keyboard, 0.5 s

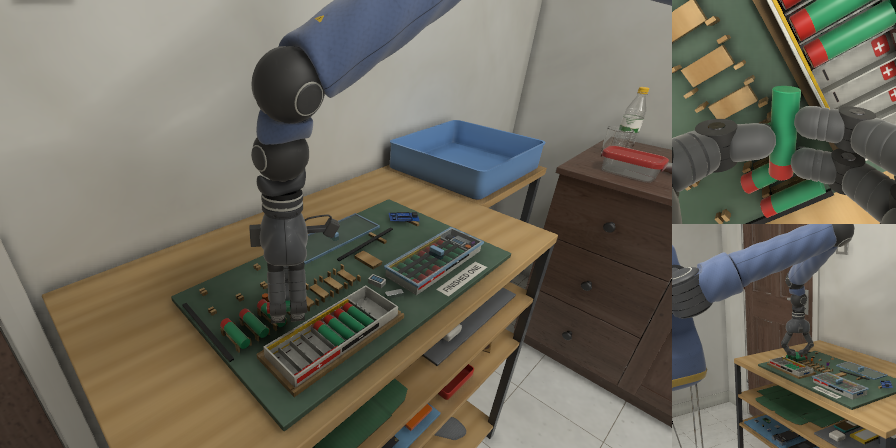R -81 460 526, -3 100 -4, 18 -3 -98, 11, tips 0 -17 159, 15 16 160, -15 16 160. Base. Camera 520, 0 50 87, 100 -1 0

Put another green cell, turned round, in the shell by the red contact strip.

> d3 r1 s27 i6 q44 j6 x11
